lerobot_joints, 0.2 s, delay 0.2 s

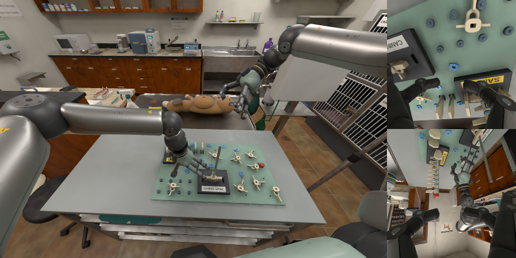R joints 131 48 -129 81 -52 73 -47, 566 -227 368, -14 76 -64, -98 -19 0, 40, tips 0 -30 129, 23 96 135, 0 28 130, -23 96 135. L joints 100 11 -107 104 -65 -2 60, 484 -44 80, 13 -14 -98, 55 84 -5, 38, tips 0 29 129, 23 -103 129, 0 -27 131, -23 -102 129. Torso joints 781. Base. Camera 138 -18 635, 73 -13 -67, -18 -98 0
{"right_j1.pos": 131.2, "right_j2.pos": 48.2, "right_j3.pos": -128.8, "right_j4.pos": 80.6, "right_j5.pos": -52.5, "right_j6.pos": 73.0, "right_j7.pos": -46.7, "right_grip.pos": 32, "right_thumb_x.pos": 0.0, "right_thumb_y.pos": -29.8, "right_thumb_z.pos": 129.2, "right_index_x.pos": 23.0, "right_index_y.pos": 95.8, "right_index_z.pos": 135.0, "right_middle_x.pos": 0.0, "right_middle_y.pos": 27.8, "right_middle_z.pos": 130.3, "right_ring_x.pos": -23.0, "right_ring_y.pos": 95.8, "right_ring_z.pos": 135.0, "left_j1.pos": 99.9, "left_j2.pos": 10.6, "left_j3.pos": -107.3, "left_j4.pos": 103.6, "left_j5.pos": -65.1, "left_j6.pos": -2.0, "left_j7.pos": 59.8, "left_grip.pos": 30, "left_thumb_x.pos": 0.0, "left_thumb_y.pos": 28.5, "left_thumb_z.pos": 128.7, "left_index_x.pos": 23.0, "left_index_y.pos": -102.6, "left_index_z.pos": 129.1, "left_middle_x.pos": 0.0, "left_middle_y.pos": -26.9, "left_middle_z.pos": 130.9, "left_ring_x.pos": -23.0, "left_ring_y.pos": -102.2, "left_ring_z.pos": 129.0, "t1.pos": 781.2, "forward.pos": 0.0, "left.pos": 0.0, "turn_left.pos": 0.0}

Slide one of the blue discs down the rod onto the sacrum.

{"right_j1.pos": 131.1, "right_j2.pos": 48.3, "right_j3.pos": -128.8, "right_j4.pos": 80.8, "right_j5.pos": -52.5, "right_j6.pos": 72.8, "right_j7.pos": -46.7, "right_grip.pos": 32, "right_thumb_x.pos": 0.0, "right_thumb_y.pos": -29.9, "right_thumb_z.pos": 129.1, "right_index_x.pos": 23.0, "right_index_y.pos": 99.7, "right_index_z.pos": 131.4, "right_middle_x.pos": 0.0, "right_middle_y.pos": 27.8, "right_middle_z.pos": 131.2, "right_ring_x.pos": -23.0, "right_ring_y.pos": 99.7, "right_ring_z.pos": 131.4, "left_j1.pos": 98.3, "left_j2.pos": 5.6, "left_j3.pos": -105.9, "left_j4.pos": 97.8, "left_j5.pos": -72.4, "left_j6.pos": -4.7, "left_j7.pos": 91.6, "left_grip.pos": 30, "left_thumb_x.pos": 0.0, "left_thumb_y.pos": 28.9, "left_thumb_z.pos": 129.6, "left_index_x.pos": 23.0, "left_index_y.pos": -102.9, "left_index_z.pos": 129.6, "left_middle_x.pos": 0.0, "left_middle_y.pos": -27.0, "left_middle_z.pos": 130.8, "left_ring_x.pos": -23.0, "left_ring_y.pos": -101.8, "left_ring_z.pos": 129.3, "t1.pos": 781.8, "forward.pos": 0.1, "left.pos": 0.0, "turn_left.pos": 0.0}
